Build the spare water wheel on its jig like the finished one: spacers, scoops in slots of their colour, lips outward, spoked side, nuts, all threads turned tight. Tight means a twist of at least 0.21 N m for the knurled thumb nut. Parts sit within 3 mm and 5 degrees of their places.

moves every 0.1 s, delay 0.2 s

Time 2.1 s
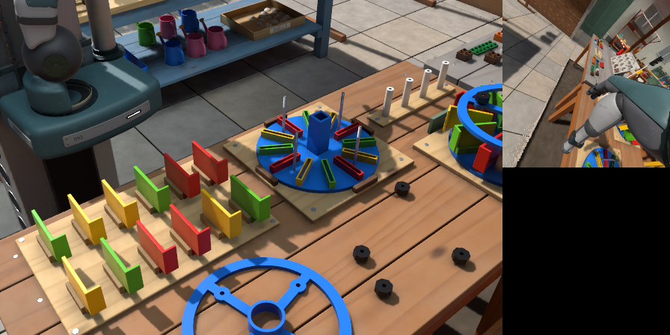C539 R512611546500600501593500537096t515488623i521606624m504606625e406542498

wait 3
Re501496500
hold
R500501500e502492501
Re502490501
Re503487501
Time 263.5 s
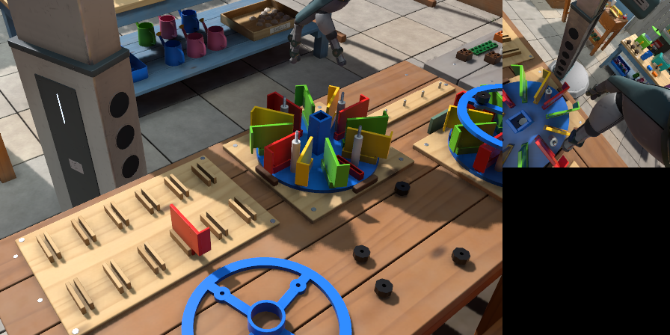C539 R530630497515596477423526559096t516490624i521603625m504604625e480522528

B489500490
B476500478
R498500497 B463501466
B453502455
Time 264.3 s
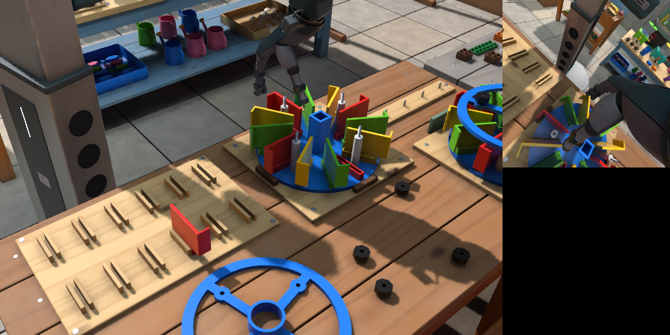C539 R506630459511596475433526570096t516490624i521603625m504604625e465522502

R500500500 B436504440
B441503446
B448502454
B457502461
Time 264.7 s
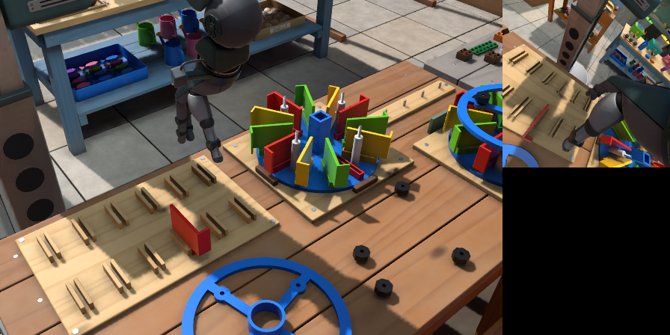C539 R472630420507596474447526581096t516490624i521603625m504604625e439522469

B468501470
R502500502 B480501482
R503500503
hold
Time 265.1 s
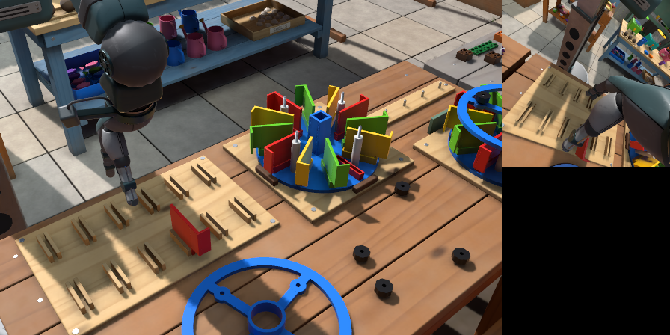C539 R446630399504596473456526586096t516490624i521603625m504604625e416523449

hold
hold
hold
R504500501494511502500
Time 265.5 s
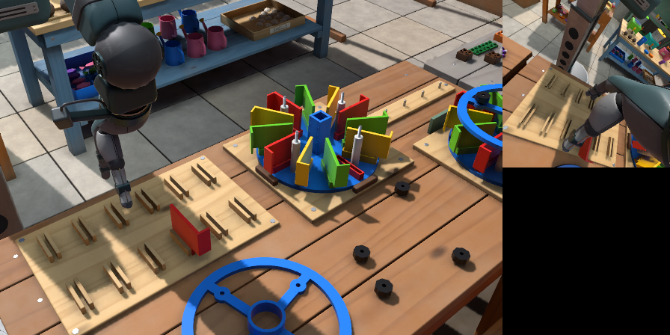C539 R447630400504596473456526586096t516490624i521603625m504604625e416522449

R510501503488524503500
R514501504484533503500
R515501504484537503500
R515500503485539501500
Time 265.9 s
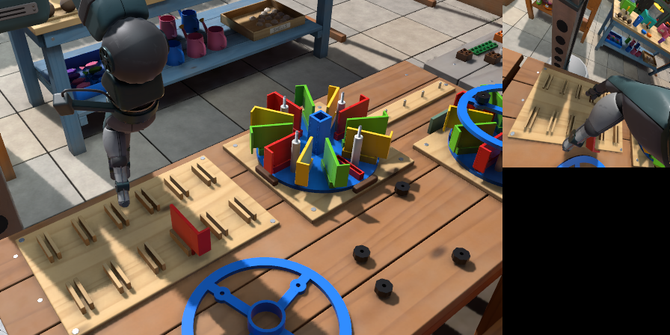C539 R450630400490591460482538591096t516490624i521603625m504604625e417521452

R515500502485541499500
R514500502487541498500
R514500501488541496500
R514501501489541495500
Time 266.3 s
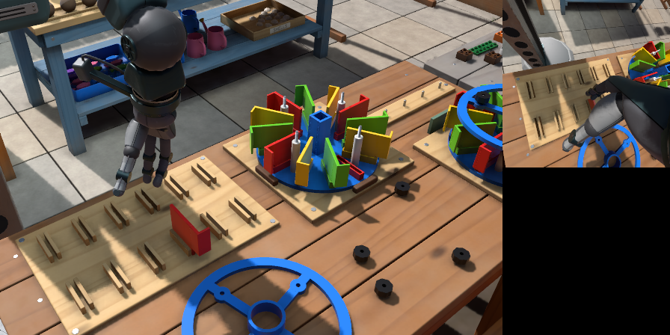C539 R455630401467583454527555579096t516490624i521603625m504604625e419520454

R514501501491542494500
R513501501492542493500
R513501501493542491500
R512502501494542490500
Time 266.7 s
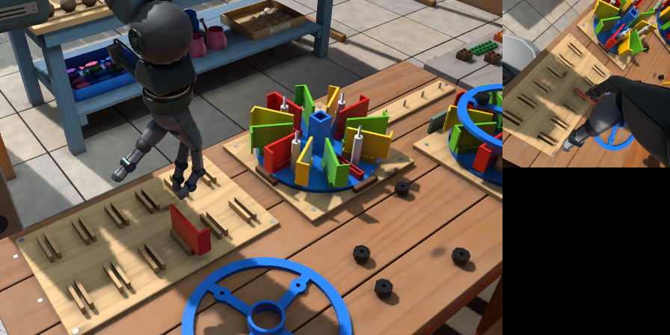C539 R461630402448580472573559534096t516490624i521603625m504604625e420518456

R511503501496541489500
R511505500497541488500
R510508501498541487500
R510513502499541485500
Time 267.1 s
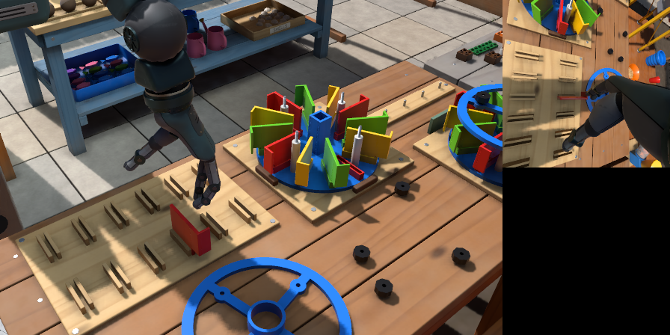C539 R466632404452587498586547480096t516490624i521603625m504604625e419516457

R509517502499537485500
R506521502500527489500
R504523501501516493500
R502516501500507497500
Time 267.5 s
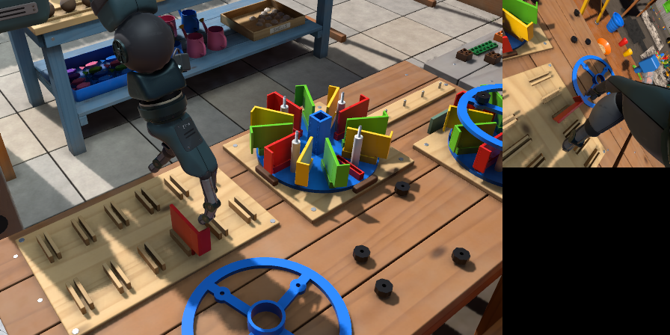C539 R470639405474595518571531437096t516490624i521603625m504604625e419517456

hold
hold
hold
hold
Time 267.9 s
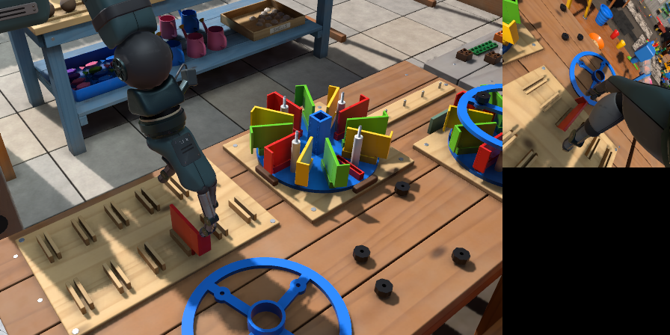C539 R471643405478596519568529433096t516490624i521603625m504604625e420519455

R500509500
R500518500
R500523500
R500523500
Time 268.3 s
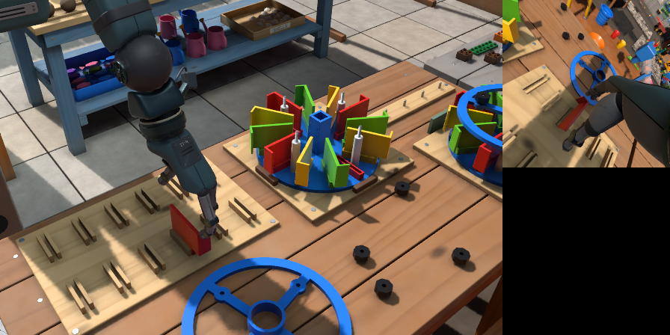C539 R471647405478596519568529433096t516490624i521603625m504604625e421522454

R500520500
R500516500
R500509501
hold
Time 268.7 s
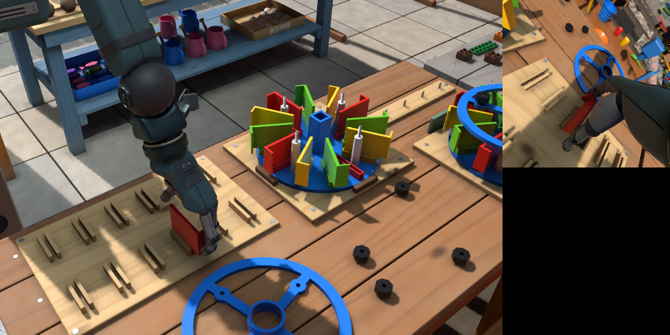C539 R471655405478596519568530433096t516490624i521603625m504604625e423528452

R500500500
Rt500508501i500496500m500494500
Rt500512501i500489500m500488500
Rt499505501i500495501m500499500
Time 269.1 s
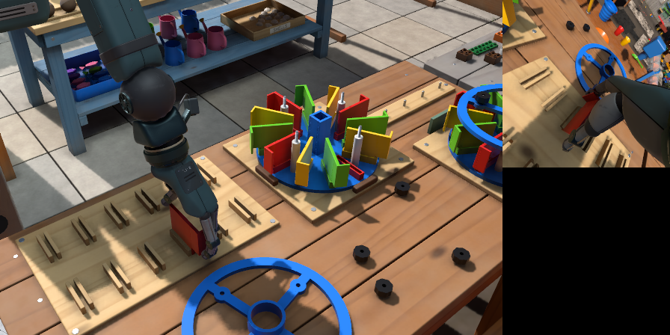C539 R471656405478596519568529433096t516491624i521602626m504603625e423528452

Rt499507502i500499500m500502500
Rt500515503i500495502m500500501
Rt500521503i500490502m500496500
Ri500488503
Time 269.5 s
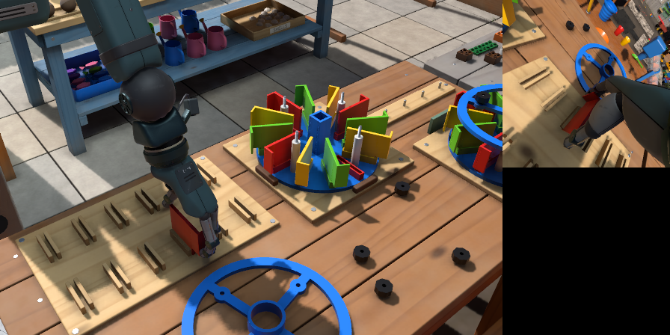C539 R471656405478596519568529433091t515494625i521600626m504600625e423528452

Rt500519502i500486503m500494500
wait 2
R500484501m500496500
R500466501
R501451501
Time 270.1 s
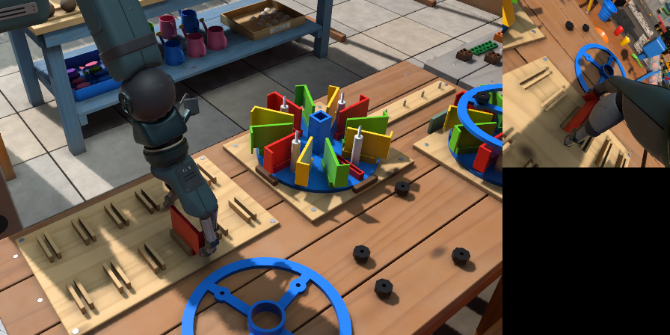C539 R471656405478596519568529433088t516496625i521600626m504598626e423528452

R502445503500499500500
R506445508500498500500
R509451514500497501500
R511467518501496501500
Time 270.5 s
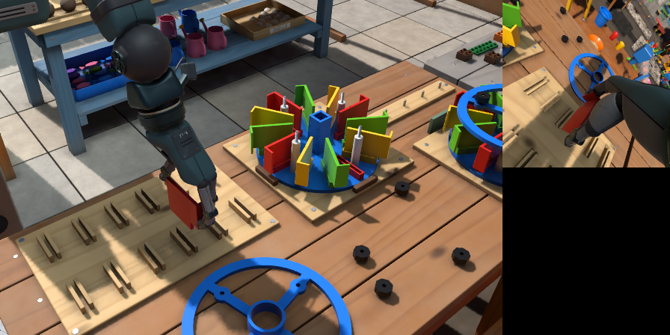C539 R472634406478596519569529433088t515496625i521600626m504598625e417512459

R512483518501496501500
R508495512500497500500
hold
hold
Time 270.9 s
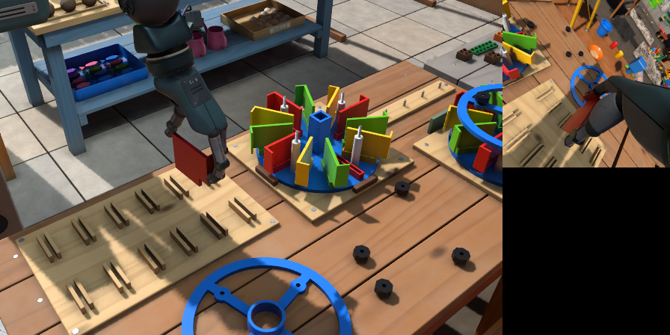C539 R476622413477596518572530437088t515496625i521600626m504598625e416507465

hold
R501500500
Rt502520502
B503500500
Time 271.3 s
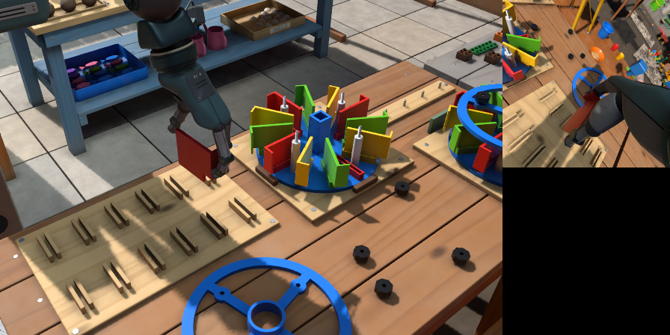C539 R476622413477596517573529438088t515496625i521600626m504598625e416506465

R499500500 B510500499
R500500500 B520500494
B532499488
B542499482
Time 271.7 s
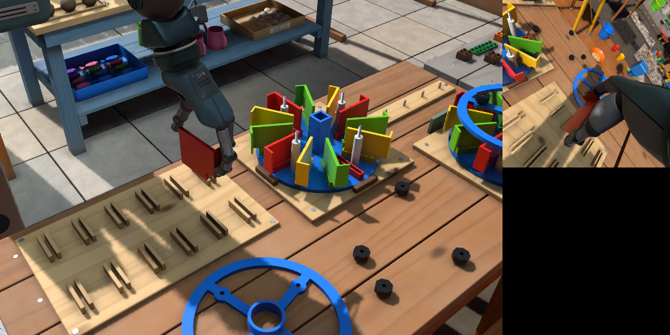C539 R478622415477596518573529438088t515496625i521600626m504598625e417507467

B550498481
B557498480
R500500500 B563497479
B566497480
